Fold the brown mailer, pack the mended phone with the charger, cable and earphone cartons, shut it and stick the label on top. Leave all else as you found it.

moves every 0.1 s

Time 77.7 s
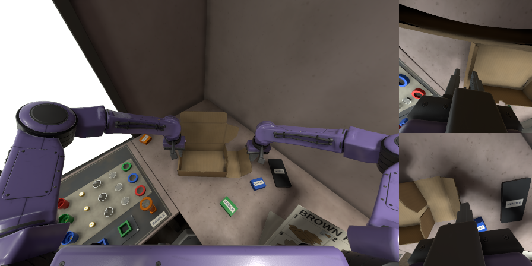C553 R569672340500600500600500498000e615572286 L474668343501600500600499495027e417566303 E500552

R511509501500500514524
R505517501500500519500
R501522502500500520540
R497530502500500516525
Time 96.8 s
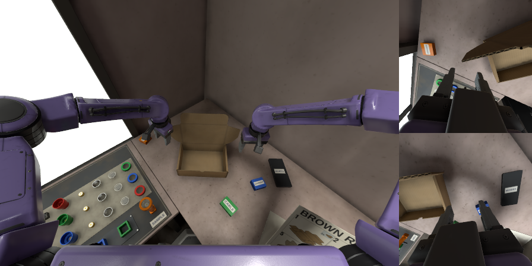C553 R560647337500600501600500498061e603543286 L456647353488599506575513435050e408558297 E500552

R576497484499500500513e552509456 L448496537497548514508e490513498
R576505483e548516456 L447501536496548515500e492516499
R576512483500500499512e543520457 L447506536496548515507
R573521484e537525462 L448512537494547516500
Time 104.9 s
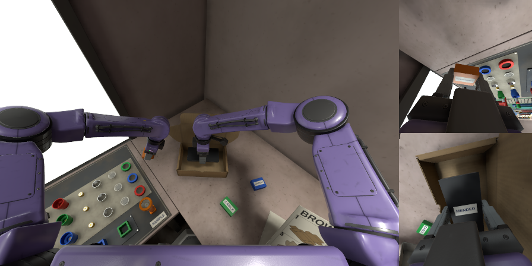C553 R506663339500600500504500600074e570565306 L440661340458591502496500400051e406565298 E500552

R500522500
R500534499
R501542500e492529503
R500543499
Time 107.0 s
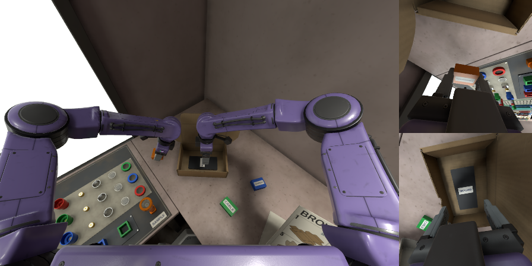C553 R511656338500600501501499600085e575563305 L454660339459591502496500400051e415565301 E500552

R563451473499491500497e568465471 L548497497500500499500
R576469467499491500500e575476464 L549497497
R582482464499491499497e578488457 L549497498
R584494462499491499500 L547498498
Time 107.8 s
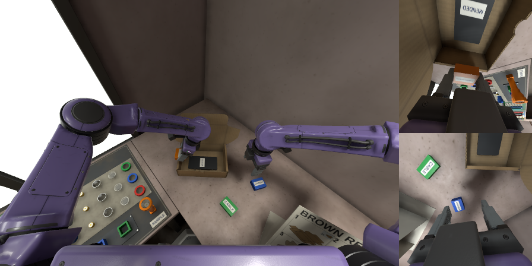C553 R559650317499600501482499598073e620557277 L481660338459591501496500400051e436567306 E500552

R557538473499492499497e537533452 L529502500
R540542480499493499500 L525503501
R526540487499495499497 L520503501
R514529493 L513502501
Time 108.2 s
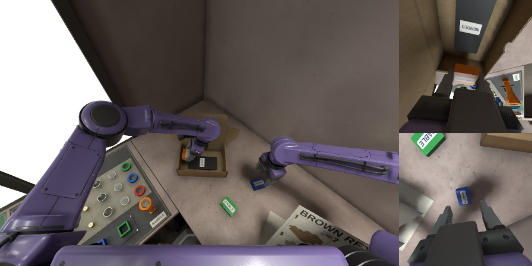C553 R572662311500600500475500597067e629566265 L489660339458591501496499400051e445569307 E500552

R507516497500498499500
hold
hold
hold
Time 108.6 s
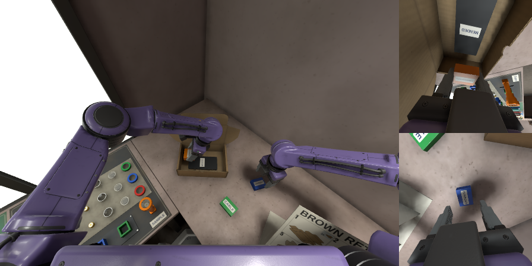C553 R573665311500600500474500596067e629568265 L490660339458591501496500400051e446570307 E500552

hold
R500515499 L500515500e502513501
R500530499 L500529500e505522501
R500544499 L500543500
R500548500 L500547501
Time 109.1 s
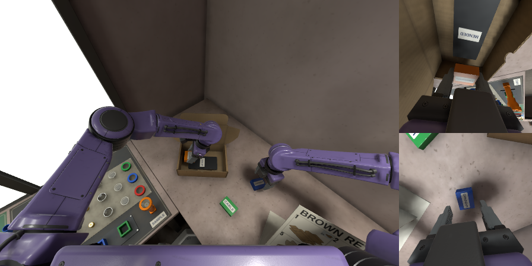C553 R573672311500600500474500596067e627569269 L490667339458591501496499400051e448575307 E500552

R500543500 L499542501e510529498
R500534499 L500533500e509525498
R499521499 L500521499501500500500e504517498
L500511499
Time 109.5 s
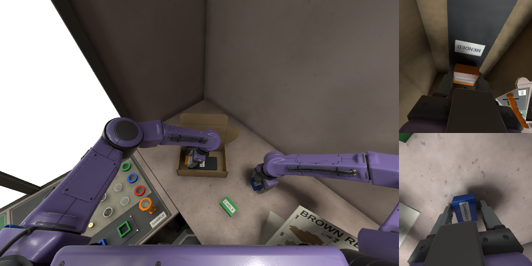C553 R573684311500600500474500596067e624573275 L490679339458591501496499400051e450583306 E500552

hold
hold
hold
R500500500500500500497 L500500500500500500515
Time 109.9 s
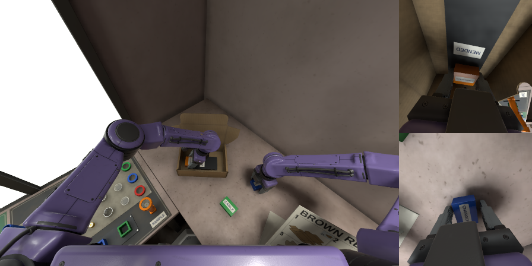C553 R573685311500600500474500596067e623573276 L490680339458591502496500400051e451584306 E500552

hold
R500500500500500500497
hold
R500500500500500500497
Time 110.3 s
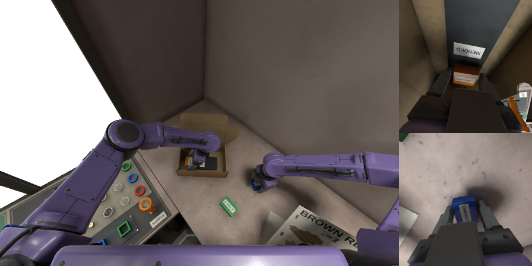C553 R573685311500600500474500596061e623573275 L490680339458591502496500400066e451584306 E500552

hold
R500500500500500500497
hold
R500499500500500500497
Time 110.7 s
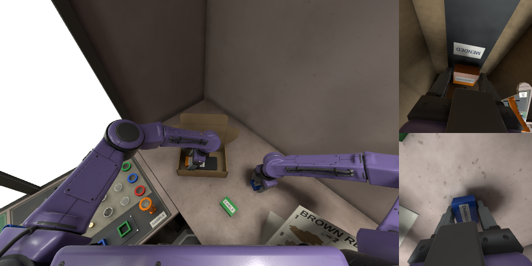C553 R573685311500600500474500597055e623573275 L490680339458591502496500400066e451584306 E500552

hold
R500499499500500500497
R500500499
R500500500500500500497
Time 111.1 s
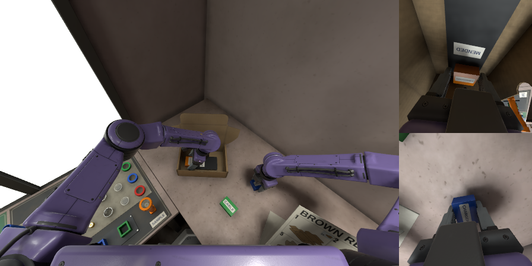C553 R573685311500600500474500596049e624573275 L490680339458591502496500400066e451584306 E500552

R500500500
R500500500500500500497
hold
R500500500500500500497
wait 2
R499488501 L500486500
R497475503500501500500e507492489 L500471499
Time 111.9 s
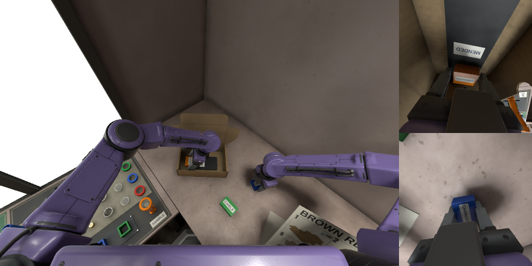C553 R573684311500600500474500597045e624573275 L490680339458591502496500400066e450584306 E500552

R490460511500505500500e504485493 L500452495500501500500
R481451521500510500500e496481503 L499442486499503498500
R471448533500515500500e484475518 L500450465497511495500
R462450541500518500500e474474529 L499467443495519491500
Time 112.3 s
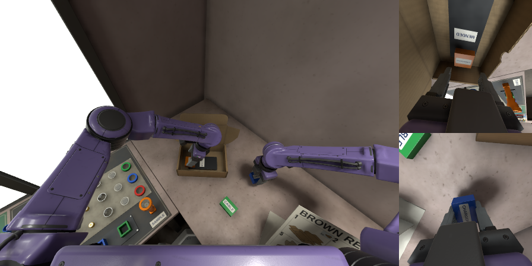C553 R569673315500600500480500598045e623568275 L490666337459591503494500400066e444572307 E500552

R454454544500519500500e465475536 L499484425493524488500e457480498
R447459542500518500500e458477539 L501493417493527487500e459489497
R437471534500513500500e451483542 L509497414492528486500e470498497
R429484525e445489542 L520498417492528486500e485504499
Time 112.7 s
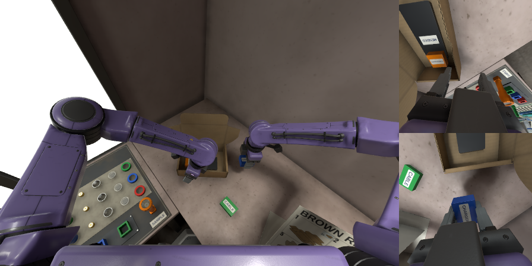C553 R553658329501600500501500600045e611560287 L491660311473596506465496406066e432566306 E500552

R423494517e440496541 L539499428493527486500e509511501
R421499514e437501537 L557500440493526487500e528517504
R421501512e436505532 L571502452493524488500e543523504
R424502511500500501500e438507526 L576504461494523489500e549527502
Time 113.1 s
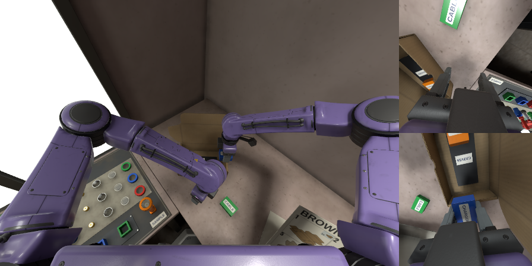C553 R529656335501600500504500600045e592559299 L506660291488599505439497421066e438570307 E500552

R430502509e443510520 L574507474495519490500e549528497
R438504508 L568511487496514492500e546529495
R454512506 L558512497497510494500e537527494
R470518504 L547512503498507496500
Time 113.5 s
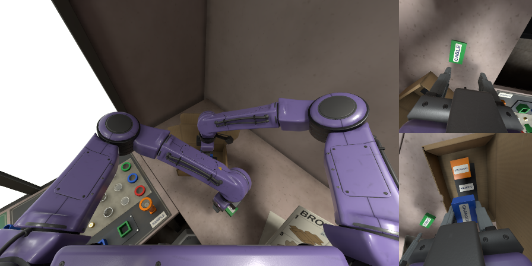C553 R509658337501600499504501600045e575563305 L527663285497600501426499433066e453579306 E500552

R485517503 L531509503
L518505502
R498504500 L508502501500501498500
hold
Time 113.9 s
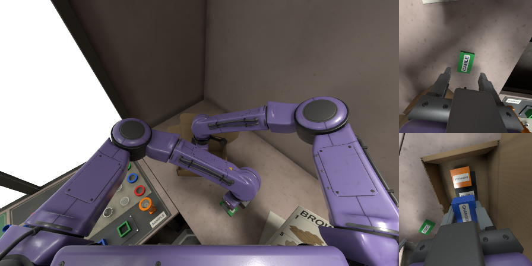C553 R505662338500600500504500600045e570566306 L534665286499600500424499435066e458582304 E500552

hold
hold
R501515501 L500515500
R502530500 L500530500
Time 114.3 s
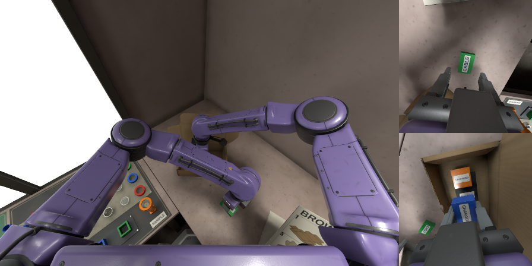C553 R505662338500600500504500600045e570566306 L535666286500600500424500436066e458582305 E500552

R502543500 L500544500e507528494
R502547500 L500547500e507530493
R501542500 L500543499e506528493
R501533499 L500534499500500500500e504521494
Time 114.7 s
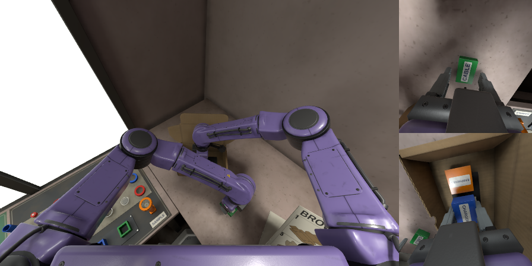C553 R505676338500600499504500600045e567574307 L535679286500600500423500436066e460591303 E500552

R500520500 L500521499
R500510499 L500511499
R500504500
hold
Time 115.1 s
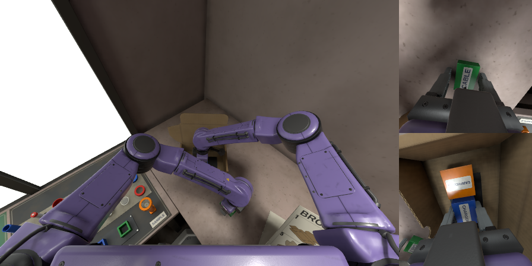C553 R505681338500600500504500600045e566578307 L535685286500600500423500436066e461594302 E500552

hold
R500501500500500500515 L500500500500500500497
hold
L500500500500500500497
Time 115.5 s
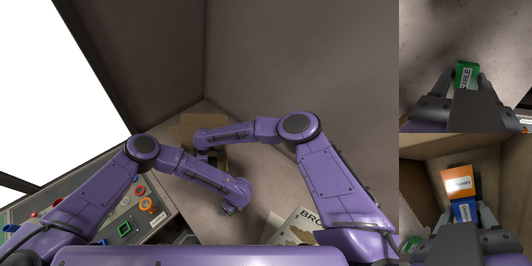C553 R505682338500600500504500600060e566578307 L535685286500600500423500436063e461594302 E500552

hold
L500499500500500500497
hold
L500499500500500500497
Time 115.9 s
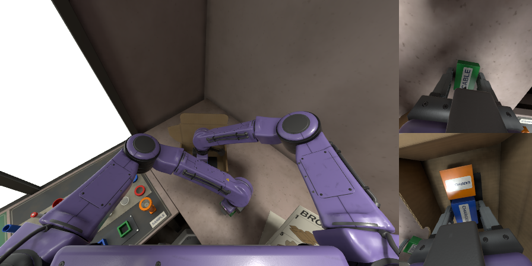C553 R505682338500600500504500600060e566578307 L535685286500600500423500436057e461594302 E500552

L500500500
L500500500500500500497
hold
L500500500500500500497
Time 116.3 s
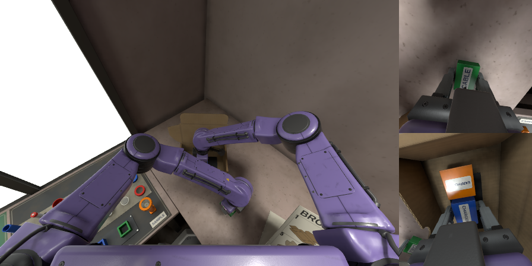C553 R505682338500600500504500600060e566578307 L535685286500600500423500436051e461594302 E500552

hold
L500500500500500500497
hold
L500500500500500500497
hold
